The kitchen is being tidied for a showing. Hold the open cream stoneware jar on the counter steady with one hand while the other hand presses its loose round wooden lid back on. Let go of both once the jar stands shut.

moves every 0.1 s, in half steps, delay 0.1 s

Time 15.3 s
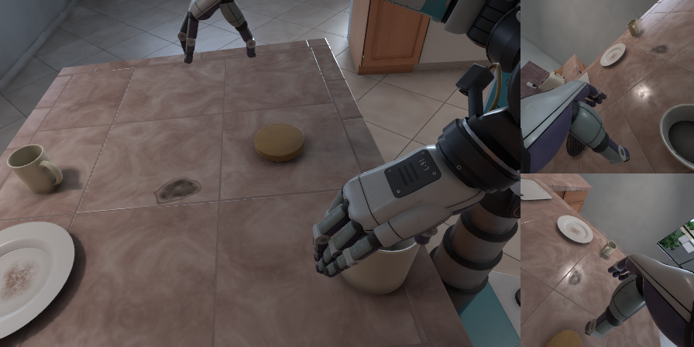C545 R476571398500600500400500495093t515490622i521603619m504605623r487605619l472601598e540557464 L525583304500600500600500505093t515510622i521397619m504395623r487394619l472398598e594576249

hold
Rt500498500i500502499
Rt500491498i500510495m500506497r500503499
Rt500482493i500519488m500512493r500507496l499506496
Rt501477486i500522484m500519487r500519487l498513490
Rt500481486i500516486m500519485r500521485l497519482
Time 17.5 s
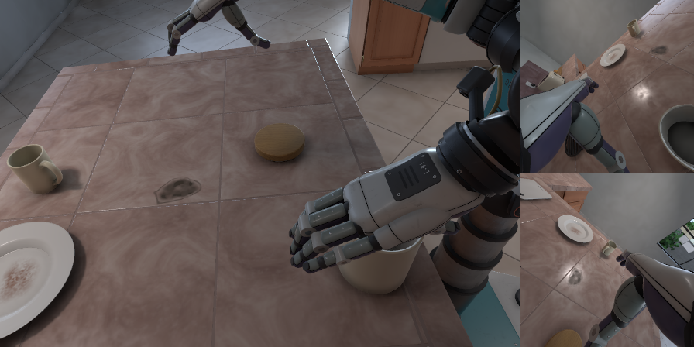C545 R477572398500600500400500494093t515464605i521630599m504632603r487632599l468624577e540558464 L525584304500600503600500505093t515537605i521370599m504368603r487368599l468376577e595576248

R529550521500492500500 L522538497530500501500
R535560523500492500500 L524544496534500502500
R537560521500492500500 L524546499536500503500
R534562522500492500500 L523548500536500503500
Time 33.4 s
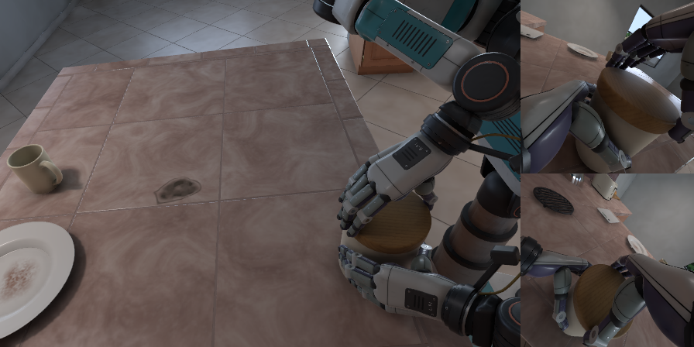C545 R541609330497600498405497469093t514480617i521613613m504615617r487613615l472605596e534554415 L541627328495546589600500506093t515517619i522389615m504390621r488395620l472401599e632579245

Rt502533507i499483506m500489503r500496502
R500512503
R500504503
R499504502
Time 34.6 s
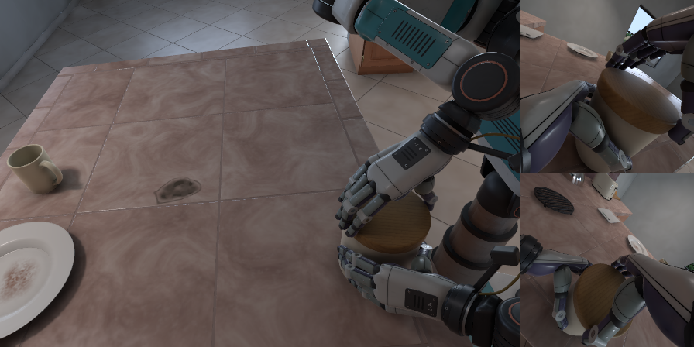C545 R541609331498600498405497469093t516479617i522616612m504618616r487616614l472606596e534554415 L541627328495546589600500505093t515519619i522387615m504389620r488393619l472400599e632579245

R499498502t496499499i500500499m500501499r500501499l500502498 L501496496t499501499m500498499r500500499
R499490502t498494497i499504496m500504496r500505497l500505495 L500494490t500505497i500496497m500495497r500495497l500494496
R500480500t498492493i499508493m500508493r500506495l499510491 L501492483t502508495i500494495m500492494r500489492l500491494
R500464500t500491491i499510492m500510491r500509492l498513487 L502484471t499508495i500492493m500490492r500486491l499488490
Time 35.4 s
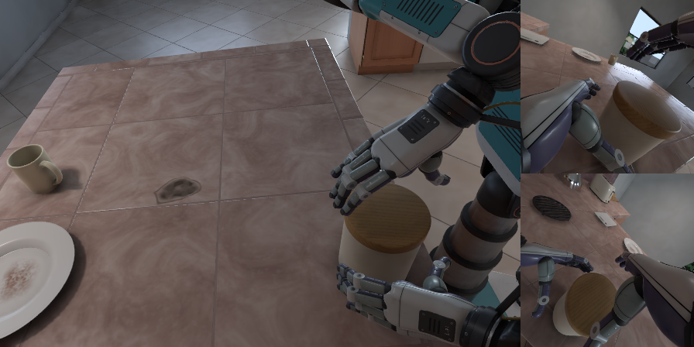C545 R541596331498600498405497470093t514466607i521628601m503631605r487629603l469621581e535549417 L541621317495546589600500506093t514533608i522374603m504373608r487374606l470381584e640578247

R503444500 L505476458l499497496
R502458501 L501484470
R500472500 L501490480
R500486500 L502494491
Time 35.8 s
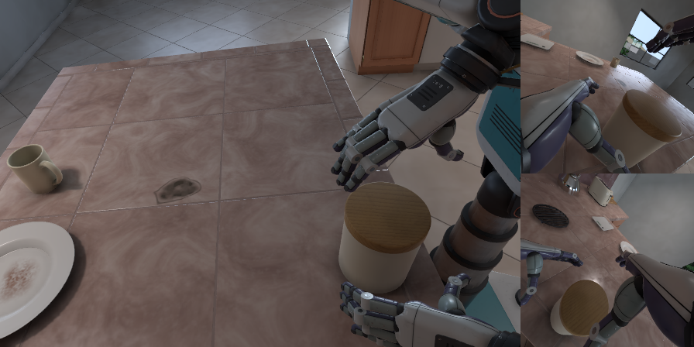C545 R541585331498600498405497470093t514465607i521629600m504631604r487630601l469622579e538543418 L542617309495546589600500505093t514535606i522372601m504370605r487369601l469377579e645578248

hold
L500500500
hold
hold
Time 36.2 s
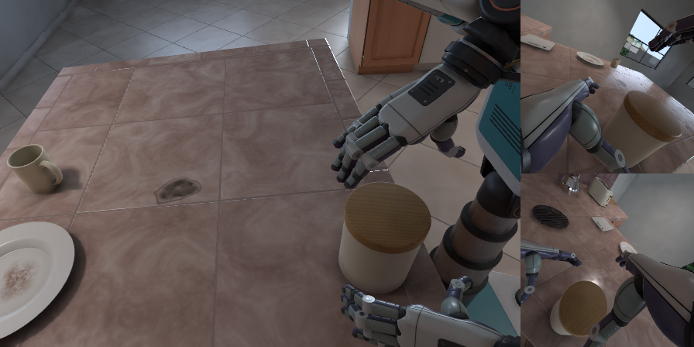C545 R541584331498600498405497470093t514465607i521629600m504631604r487630601l469622579e538542417 L542616308495546589600500506093t514535606i522372601m504370605r487369601l469377578e646578248

hold
hold
hold
hold
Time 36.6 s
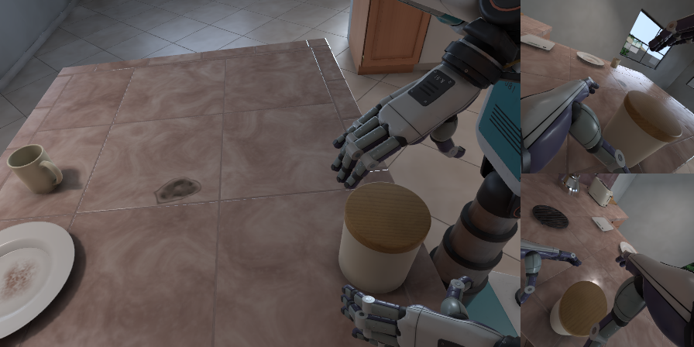C545 R541584331498600498405497469093t514465607i521629600m504631604r487630601l469622579e538542417 L542616308495546589600500506093t514535606i522372601m504370605r487369601l469377578e646578248

hold
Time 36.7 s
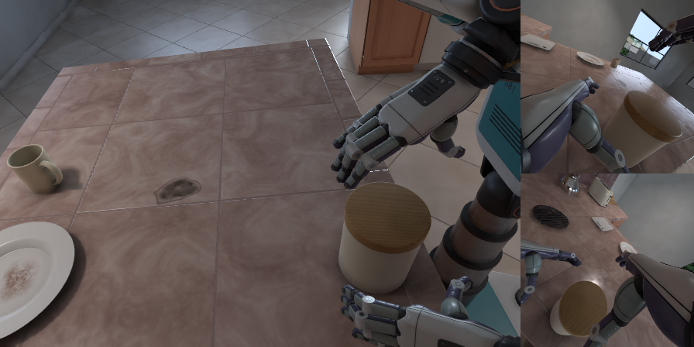C545 R541584331498600498405497469093t514465607i521629600m504631604r487630601l469622579e538542417 L542616308495546589600500506093t514535606i522372601m504370605r487369601l469377578e646578248

hold
hold
hold
hold
hold
hold
hold
hold
hold
hold
hold
hold
hold
hold
hold
hold
hold
hold
hold
hold
hold
hold
hold
hold
hold
hold
hold
hold
hold
hold
hold
hold
hold
hold
hold
hold
hold
hold
hold
hold
hold
R500498500
hold
hold
R502500501
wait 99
done
